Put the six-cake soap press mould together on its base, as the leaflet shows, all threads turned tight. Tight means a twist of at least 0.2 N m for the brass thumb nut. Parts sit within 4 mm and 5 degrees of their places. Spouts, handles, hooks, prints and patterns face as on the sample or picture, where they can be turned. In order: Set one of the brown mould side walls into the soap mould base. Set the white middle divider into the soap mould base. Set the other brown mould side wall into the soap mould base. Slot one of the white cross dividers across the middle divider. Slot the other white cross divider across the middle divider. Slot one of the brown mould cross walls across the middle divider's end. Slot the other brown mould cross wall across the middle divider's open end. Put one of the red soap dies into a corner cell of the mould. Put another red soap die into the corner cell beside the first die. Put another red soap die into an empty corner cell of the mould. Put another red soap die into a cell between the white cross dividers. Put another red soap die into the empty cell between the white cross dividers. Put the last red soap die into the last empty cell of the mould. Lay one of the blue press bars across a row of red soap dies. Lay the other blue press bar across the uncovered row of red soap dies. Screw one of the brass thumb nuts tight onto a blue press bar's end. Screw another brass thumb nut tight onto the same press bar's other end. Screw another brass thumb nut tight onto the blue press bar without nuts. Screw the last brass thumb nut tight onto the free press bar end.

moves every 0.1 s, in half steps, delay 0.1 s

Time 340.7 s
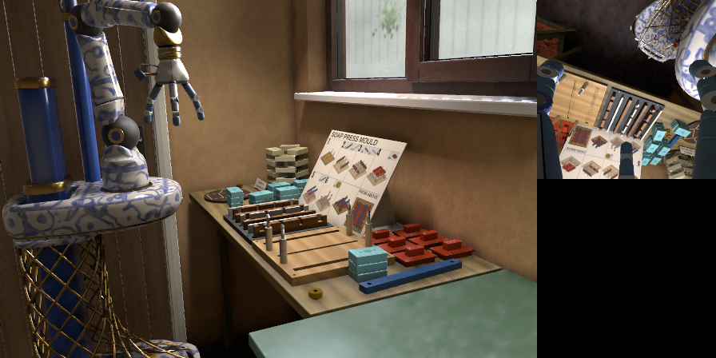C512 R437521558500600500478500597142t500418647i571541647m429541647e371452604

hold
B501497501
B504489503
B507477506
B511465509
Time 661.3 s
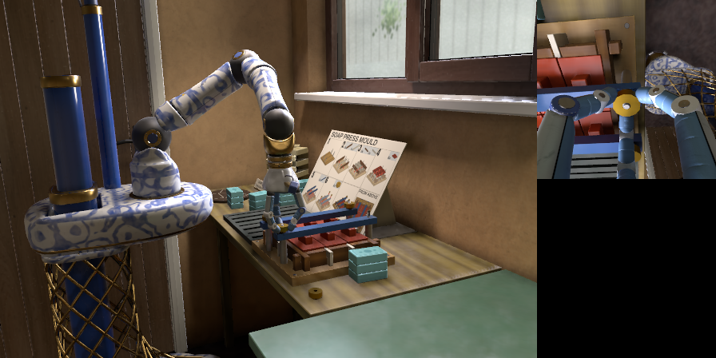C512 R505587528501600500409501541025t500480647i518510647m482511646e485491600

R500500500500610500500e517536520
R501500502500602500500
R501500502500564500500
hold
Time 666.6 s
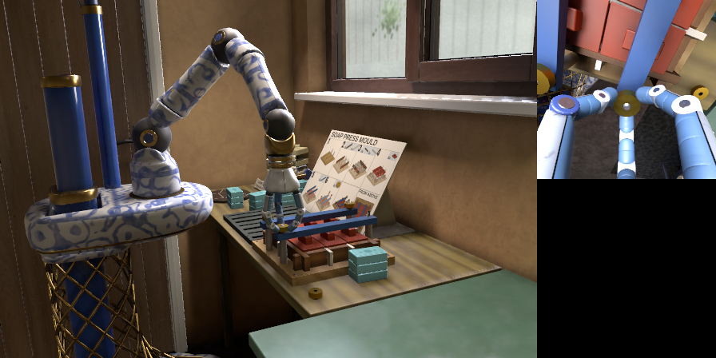C512 R505587528500600500496500400025t500480647i518510647m481511646e475477587

R499498498500526500500
R498498501t500509496i489494495m509492495
Rt500508497i491495496m507493496
R498498501500504500500t500510496i489494495m509492495
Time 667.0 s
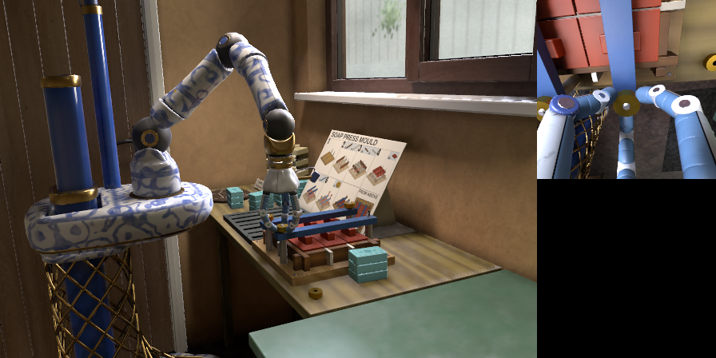C512 R505587528500600501476501403026t500480647i518510647m481511646e476478588

R498498501500528500500t500515493i483490490m515489491
R498500501500554500500t500517492i480488488m518487489
R498500501498568501500t500519490i477487486m520486487
R498498501498572501500t500521489i475486484m523484485
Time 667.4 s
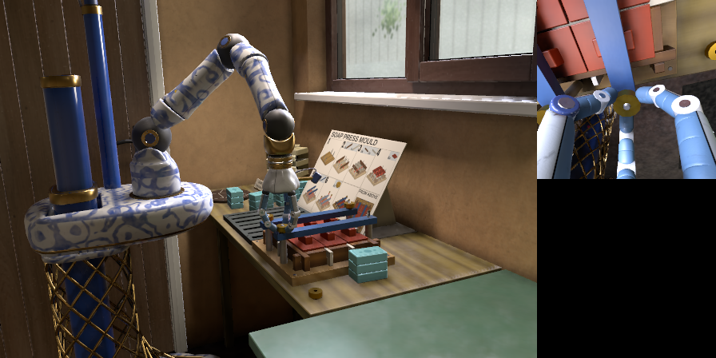C512 R505587528500600501452501412025t500480647i518510646m482511646e478480590

R498498501500572500500t500523488i472485482m524483484
R498498501500572500500i471486482m523482484
R500498500500572500500m522481484
R500498500500572500500i470489482m520480484e515522521
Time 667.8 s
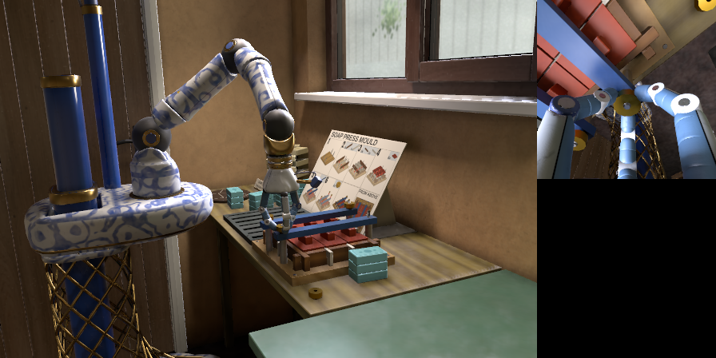C512 R505587528500600500415500447024t500481646i520507646m485512645e481483594

R500498500500570500500
R500498500498568501500i469491482m519479485
R499498498498554501500i468492482m518477485
R500498500500536500500
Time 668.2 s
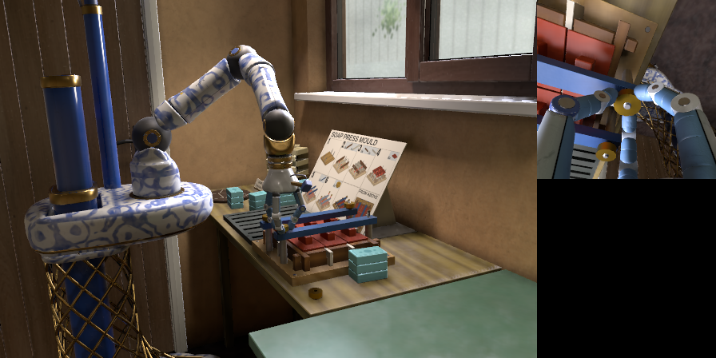C512 R505588528500600500400500494024t500481646i520507646m485512645e483487597

R500498500500526500500
R500498500500524500500
R500500500500492500500t501522488i468492481m518476484
hold
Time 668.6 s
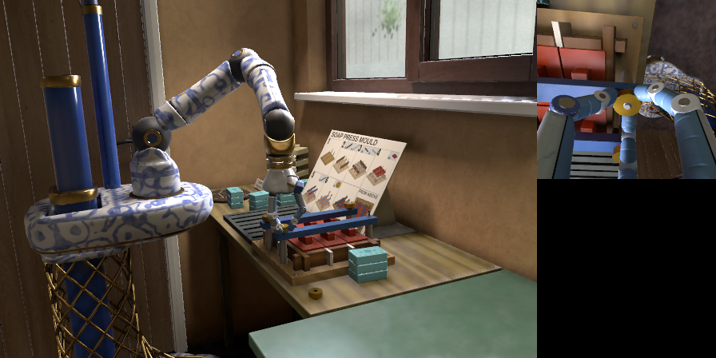C512 R505588528500600500401500510024t500481646i520507646m485512645e483488597

hold
hold
hold
R500498500500508500500
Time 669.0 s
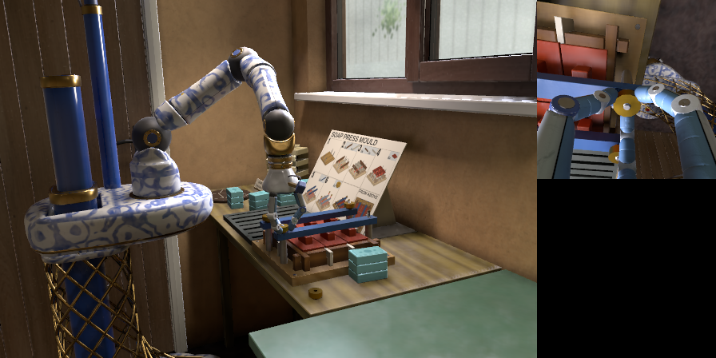C512 R505588528500600500400500502024t500481646i519508646m483511646e483488597

R498496501500514500500
R498496501500512500500
Rt501523488i468492481m519476483
hold
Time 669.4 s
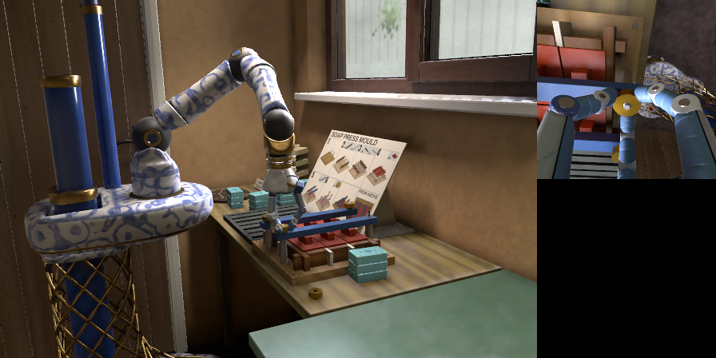C512 R505587528500600500400500508024t500480646i519508646m484511646e483488597

hold
Rt501512495i483494492m512489493
Rt500499500i500499500m501500500
Ri501501500m499500500
Rt500499500m498500500
Rt500499499i500502499m498500499
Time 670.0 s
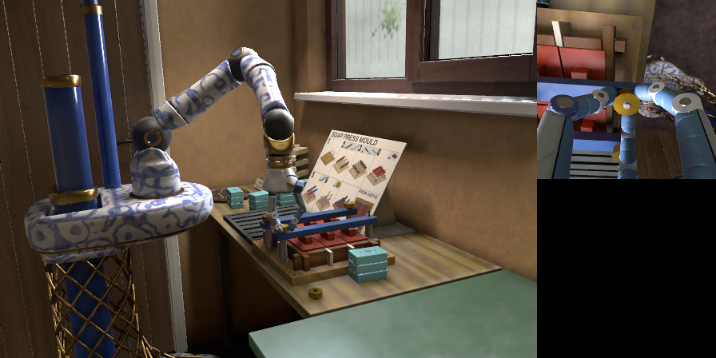C512 R505587528500600500400500509029t500478647i522508647m482513646e483488597

Rt500498499i501502499m497501499
Rt500493499i504505500m494502500
Rt500494500
Rm496501501
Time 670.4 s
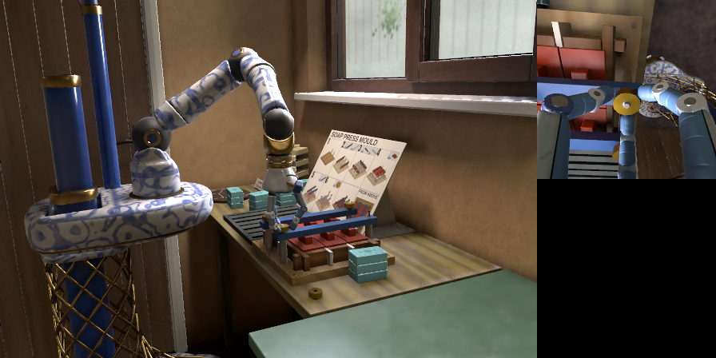C512 R505587528500600500400500509038t500472646i524512646m478514646e483488597

Ri501502500
R500498500501478502500i500501500
R500496500501436502500
R502496499500404500500
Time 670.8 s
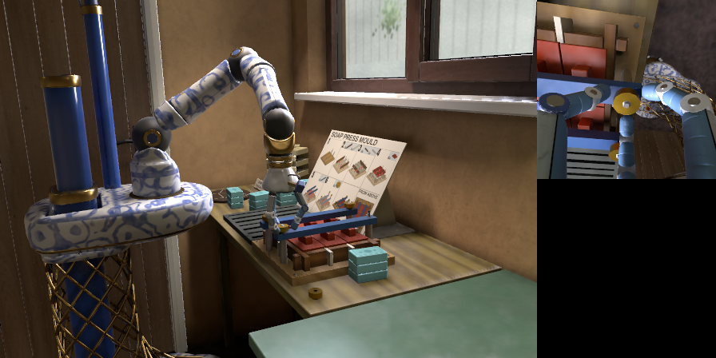C512 R505587528500600500401500489041t500471646i525514646m476514646e482486596

R500496500500394500500e481472479
R500494500500392500500
R500494500500392500500
R500494500500392500500m499500500
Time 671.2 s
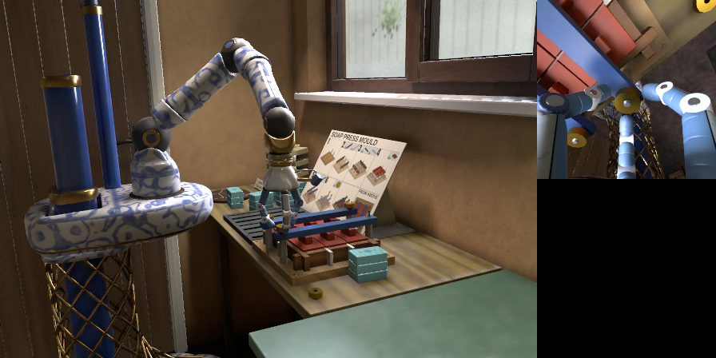C512 R505586528500600500437500422041t500471646i525514646m476514646e478480591

R500496500501394502500
R500496500501392502500e480478474
R500496500502392499500
R500494500502394499500
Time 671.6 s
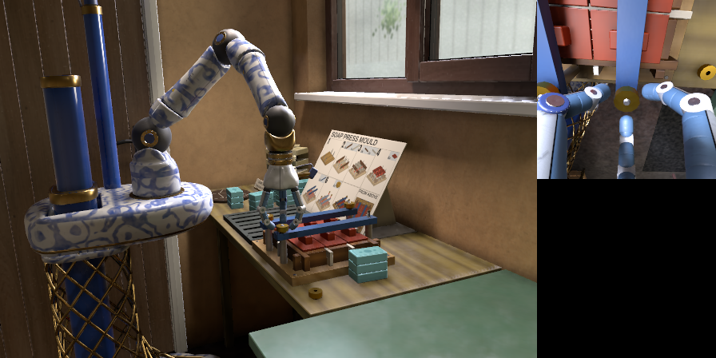C512 R505585528500600500510500401042t500471646i525514646m475514646e473474585

R500494500500394500500
R500496500500392500500
R500496500501392502500
R500494500501394502500e482488478
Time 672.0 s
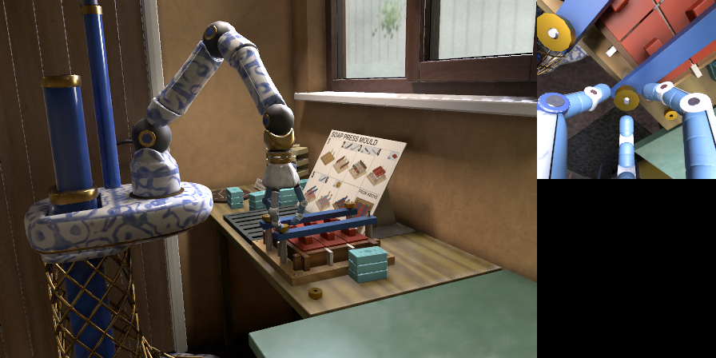C512 R505584528500600500577500436042t500471646i525514646m475514646e468470579

R500494500500394500500
R499496503500392500500
R500496500500392500500
R500496500500416500500
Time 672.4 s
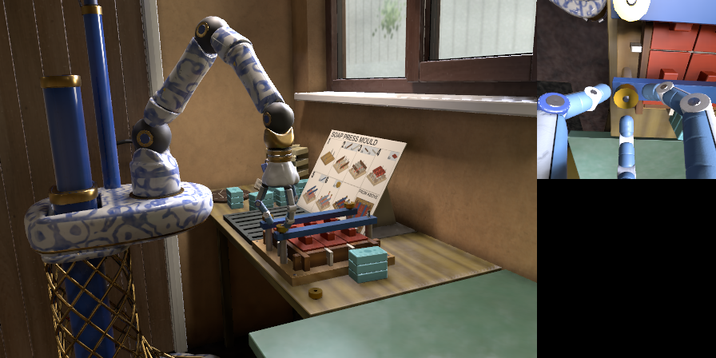C512 R505583528500600499600500509042t500471646i525514646m475514646e464468574

R500498500501458502500
hold
hold
hold
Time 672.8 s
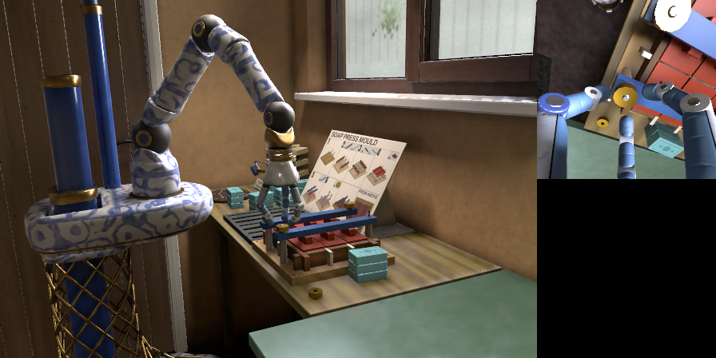C512 R505583528499600500596501527042t500471646i525514646m475514646e463468573

R500488500
R500478500500498500500
R502476499499492498500
R505482497502486499500
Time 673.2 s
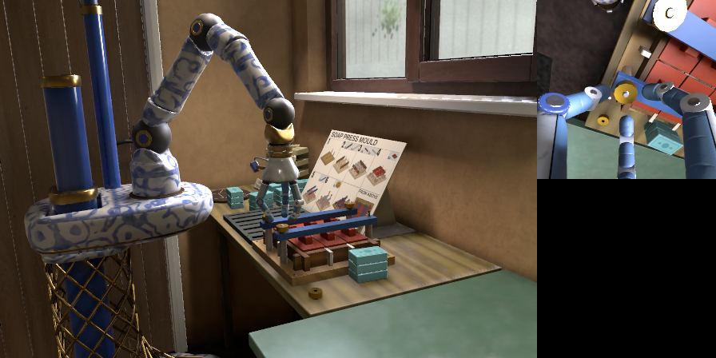C512 R505580528500600499595500530042t500471646i525514646m475514646e461466573

R517492493502476499500
R528500488500470500500
R536508486500466500500
R539514484500462500500
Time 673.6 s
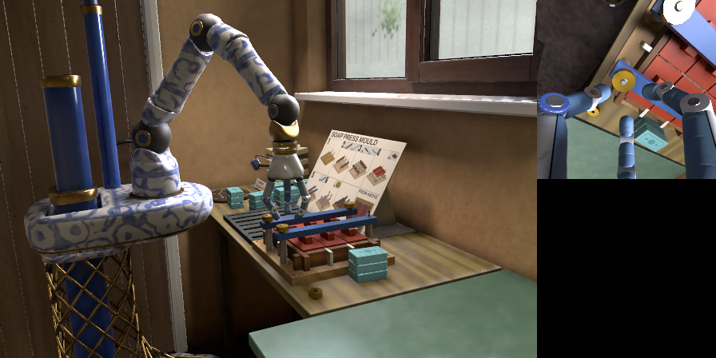C512 R510579526500600500588500548042t500471646i525514646m475514646e463468571

R537518480500462500500
R533518478500462500500
R530520475499462498500
R526520473499462498500e522526478
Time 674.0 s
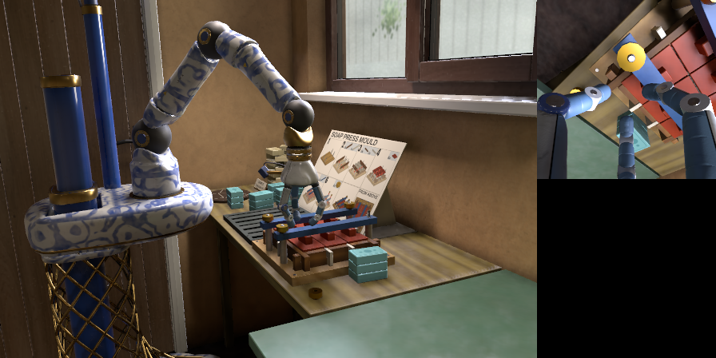C512 R517583521500600500571500571042t500471646i525514646m475514646e468474565

R520520467499464498500
R515520466500464500500
R509522460500464500500
R505522457499462498500
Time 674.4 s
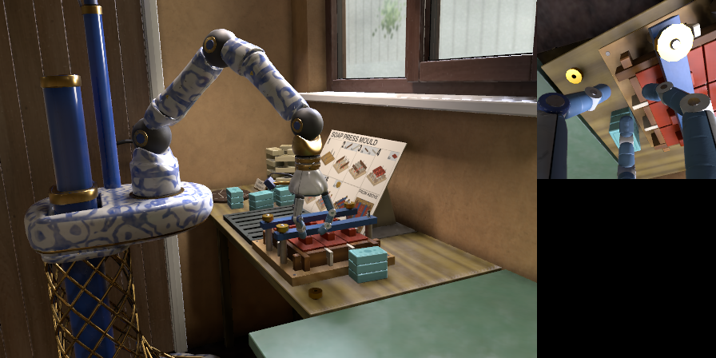C512 R520588514499600500549500587042t500471646i525514646m475514646e471480559

R501522458501462497500
R500522456501462497500
R499522454500464500500
R500522456500464500500
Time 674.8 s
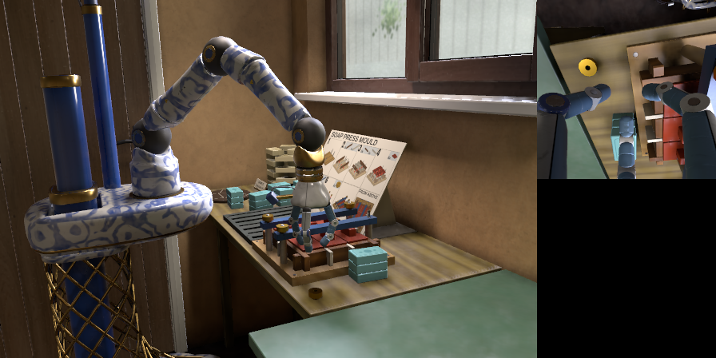C512 R521592504500600500524500597042t500471646i525514646m475514646e472485551

R500522456499462498500
R500522456499462498500
R499524459499466498500
R498526462499470498500
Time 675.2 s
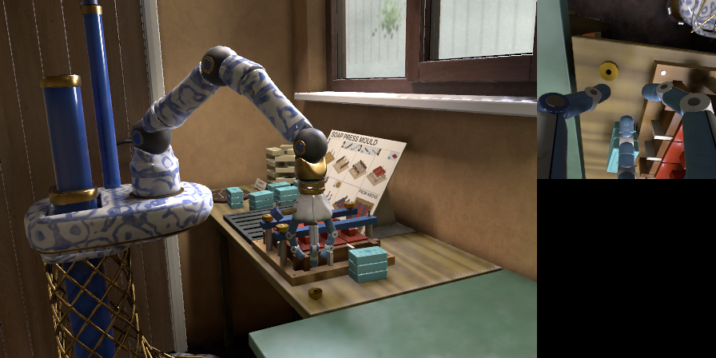C512 R520597495500600500497500600042t500471646i525514646m475514646e471491543

R500528468500474500500
R500528477500480500500
R500524488499488498500
R499518494497494499500
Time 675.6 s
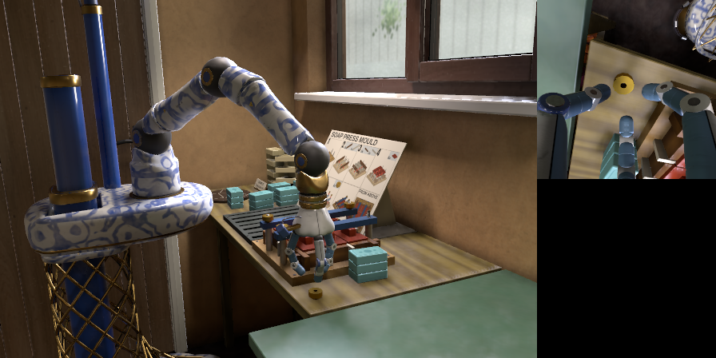C512 R520603490500600501482500598042t500471646i525514646m475514646e472497538

hold
R500504500500500500500
R500500500
hold
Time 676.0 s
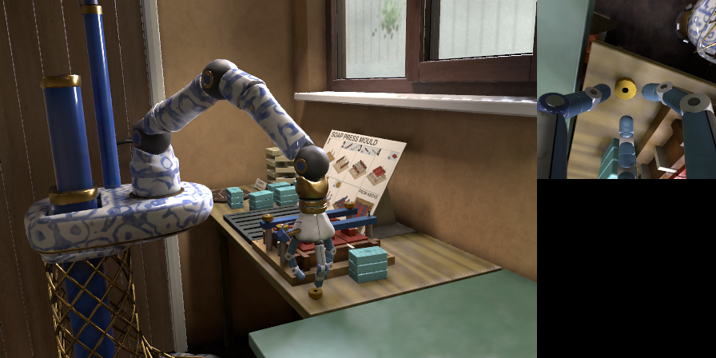C512 R520604490500600500481500598042t500471646i525514646m475514646e472498538

R500502500
R500512500
R502522499
R502530499
R502532499
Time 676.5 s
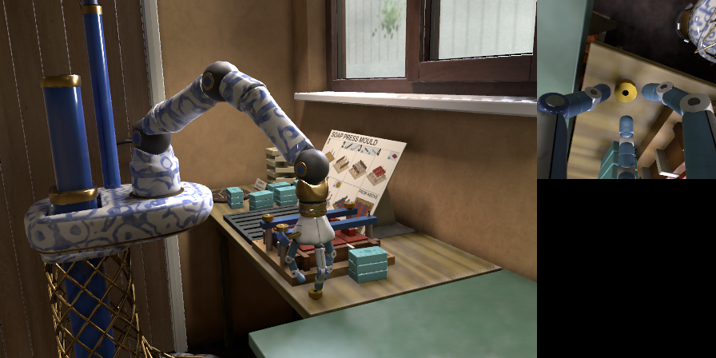C512 R521608490500600500481500598042t500471646i525514646m475514646e473500537

R502528499
R500522500
R498512501
hold
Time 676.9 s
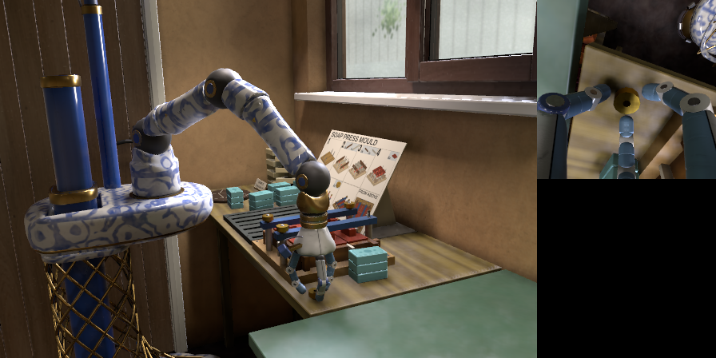C512 R521613489500600500481500598042t500471646i525514646m475514646e474503536

hold
Rt500502500i498499500m502499500
Rt500504500i496498500m504498500
Rt500504500
Rt500504500i496498500m504498500
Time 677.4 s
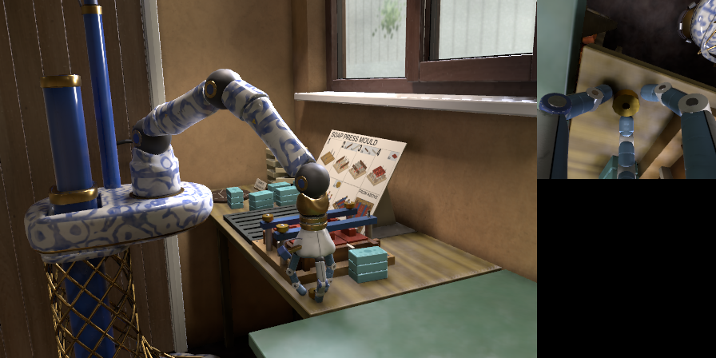C512 R521613489500600500481500598035t500474646i522513646m478513646e474503536

Rt500504500i496498500m504498500
Rt500504500i496498500m504498500
Rt500504500i496498500m504498500
Rt500501499i498499499m502499499
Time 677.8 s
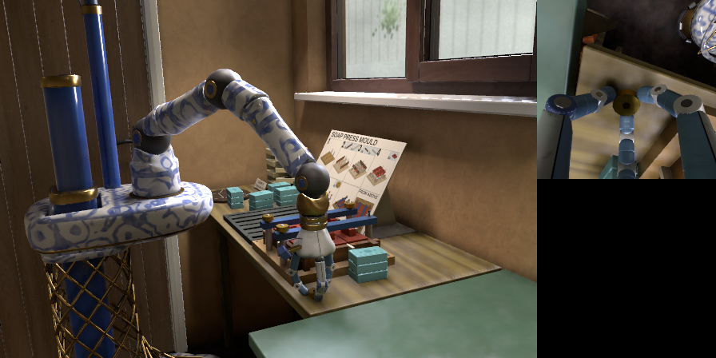C512 R521613489500600500481500598029t500478647i519511647m481512647e474503536

Rt500504498i494496497m506496497
Rt500508496i489494494m510493494
Rt500510496i488493494m512492494
Ri488494495m511493495
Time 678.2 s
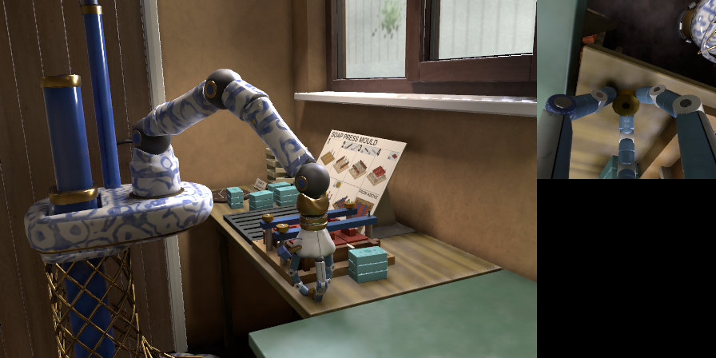C512 R521613489500600500481500598026t500478646i518510646m482511646e474503536

hold
hold
R500488500
R501474502500498500500
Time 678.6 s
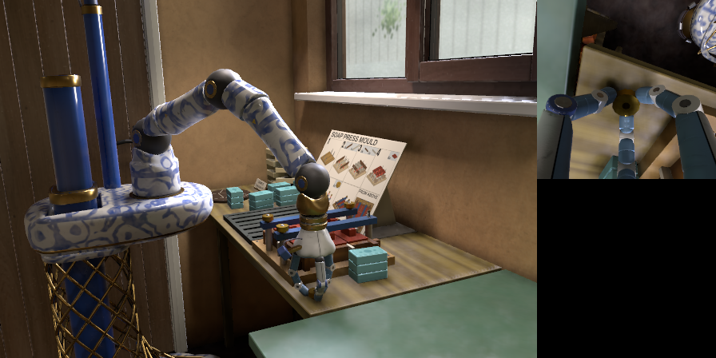C512 R521613489500600500481500598026t500479646i518510646m482511646e473503536

R507466508500494500500
R515462521500488500500
R530456543500478500500
R545452564500472500500e514470543
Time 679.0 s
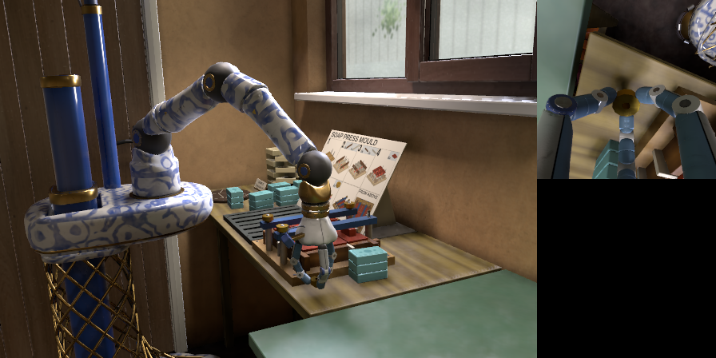C512 R524605494501600500472500596026t500479646i518510646m482511646e473498539

R556452579501468502500
R560456585501466502500
R561456587500466500500
R561456587500466500500
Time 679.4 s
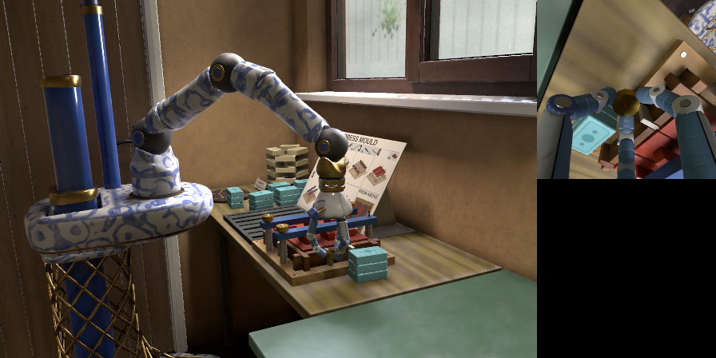C512 R536595511500600500450500587026t500479646i518510646m482511646e477493549

R561454587500466500500
R561456587500468500500
R561456587500468500500
R558456586502468499500
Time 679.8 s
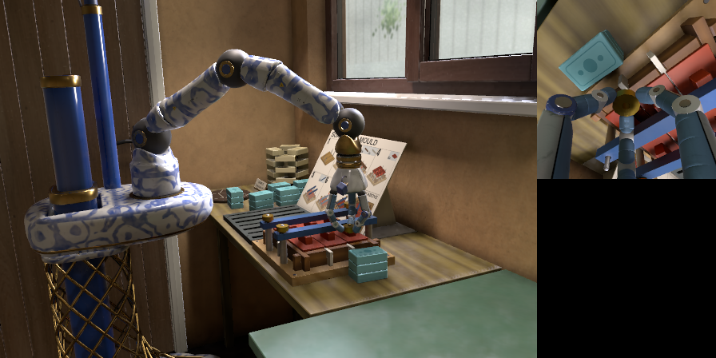C512 R549586529500600499431500572026t500479646i518510646m482511646e480491558

R556460583502468499500
R555466577500470500500
R546478566500474500500
R535490551500480500500
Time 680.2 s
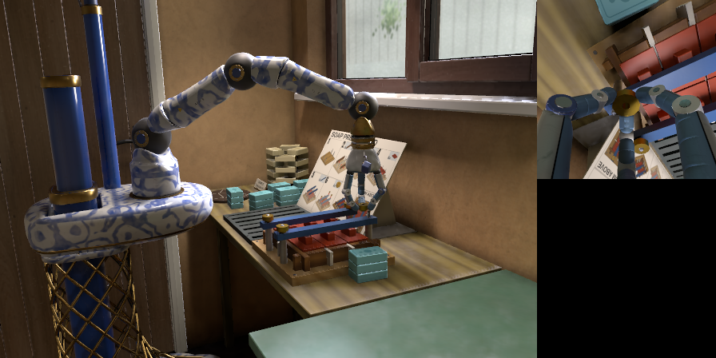C512 R560579545500600499417500556026t500479646i518510646m482511646e485494564

R522502533502488499500
R513510518502494499500
R505508504
hold
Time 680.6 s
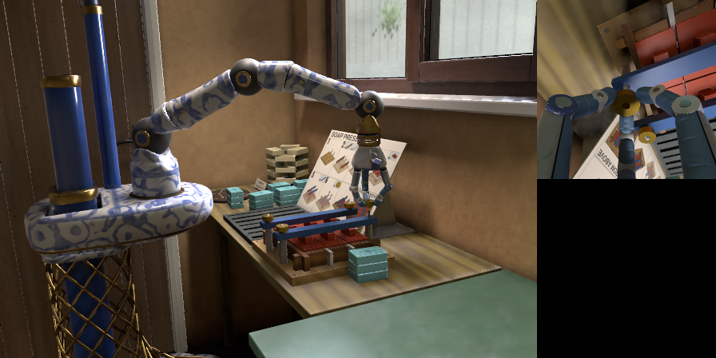C512 R563580550500600500414500551026t500479646i518510646m482511646e487497566

hold
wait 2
R500502500
R498506501
R498510501498500501500
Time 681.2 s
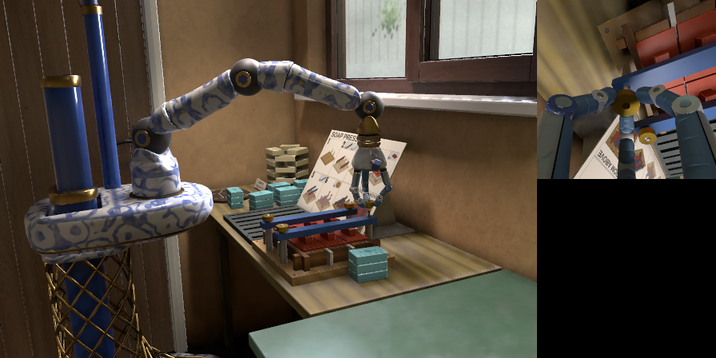C512 R563581550500600500414500551026t500479646i518510646m482511646e487497566

R500510500
R500512500
R500510500
R500510500
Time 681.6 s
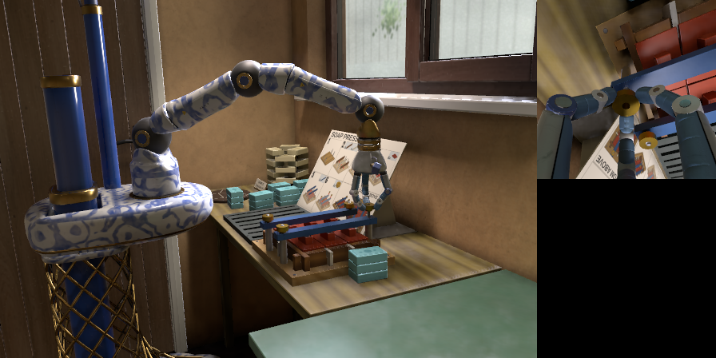C512 R563583550500600499414500551026t500479646i518510646m482511646e487498566

R500510500
R499510498
R499510498
R498510501
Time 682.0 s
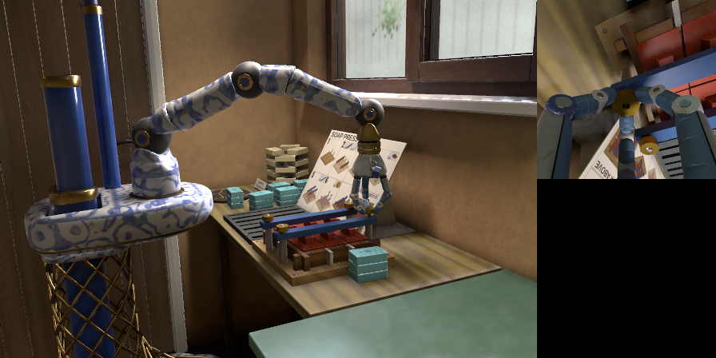C512 R563585550500600499414500551026t500479646i518510646m482511646e488499566

R498510501
R500498500
R500498500
hold
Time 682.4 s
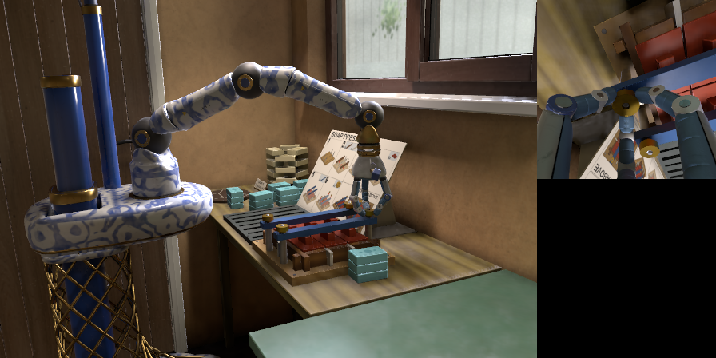C512 R563586550500600499414500551026t500479646i518510646m482511646e488499566

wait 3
R500500500500508500500
R498500501502544499500
R498500501502586499500
R498500501500608500500
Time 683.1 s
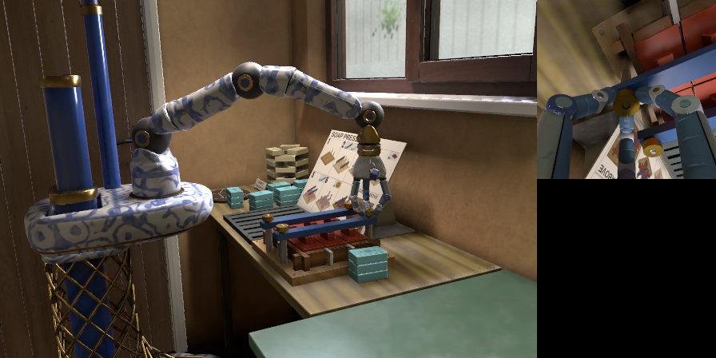C512 R563586550500600500426500568026t500479646i518510646m482511646e488499567

R500500500500612500500
R500500500500612500500
R500500500500612500500
R500500500500612500500t500508497i489495494m510492495
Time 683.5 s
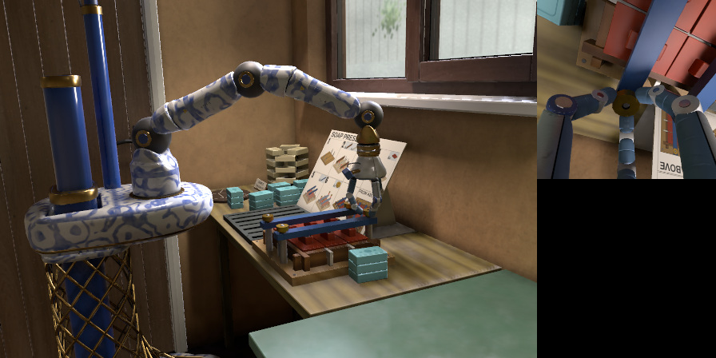C512 R563586550500600500498500600026t500479646i518510646m482511646e489499571

R500500500500612500500
R500500500501612502500
R502500499501612502500
R502500499500612500500
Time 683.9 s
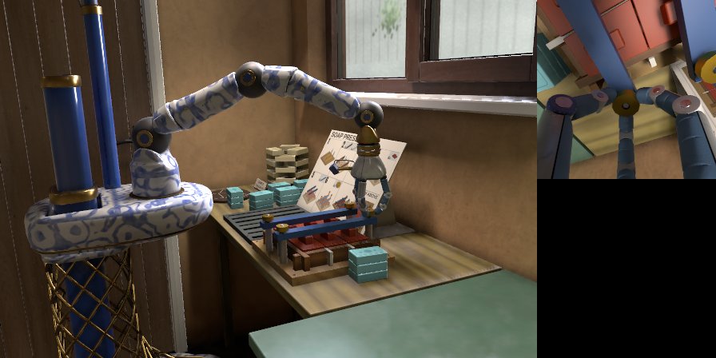C512 R563586550500600500571500570026t500479646i518510646m481510646e490500575

R499500498500612500500
R499500498500612500500
R499500498500612500500e507508524
R499500498500612500500
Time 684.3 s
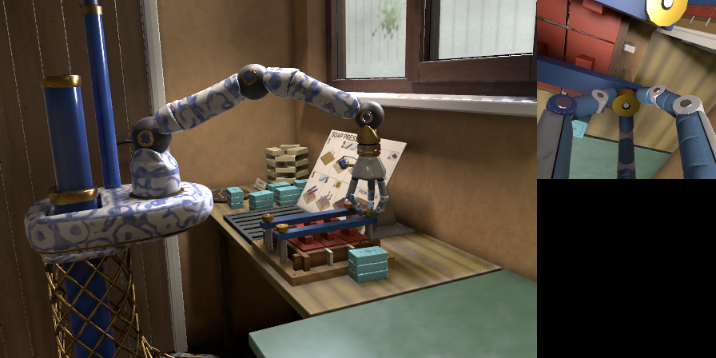C512 R563586550500600500600500496026t500479646i518510646m482510646e491501579

R499502498500612500500
R499500498500612500500
R499500498498612501500
R499500498498612501500
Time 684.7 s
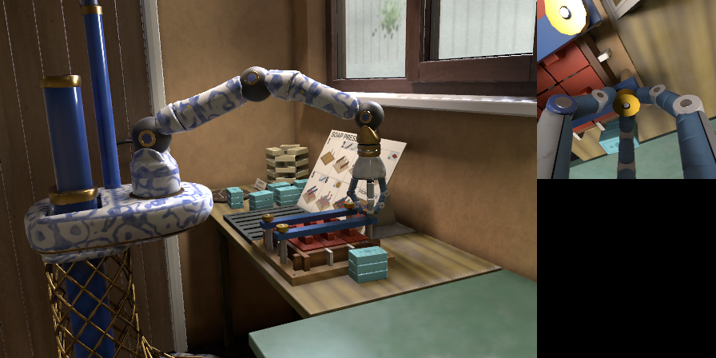C512 R563586550500600500566500425026t500479646i518510646m482510646e492503583

R497500499500612500500
R497502499500612500500
R497502499500612500500
R497500499500612500500
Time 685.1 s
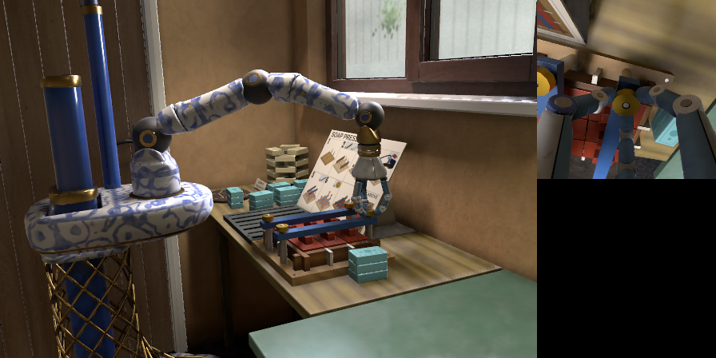C512 R563586550500600500491500400026t500478646i518510646m482510646e493505585

R497500499500612500500
R497502499498612501500e505516520
R498500501498612501500
R498500501500614500500
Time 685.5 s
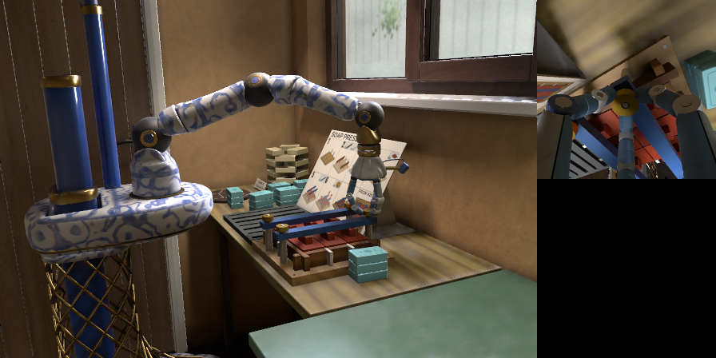C512 R563586550500600500421500438026t500478646i518509645m482510646e494507589

R498502501500606500500
R498500501498568501500
hold
hold
